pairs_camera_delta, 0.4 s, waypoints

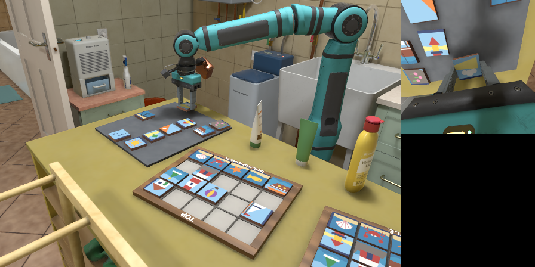R -53 -112 1175, -1 88 47, -72 -33 61, 54. Camera 507, 1 -88 -47

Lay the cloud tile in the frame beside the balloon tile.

position x=+10 y=+39 z=-103 rotation rx=+0.0 ry=-34.0 rz=-18.3 grip=-8
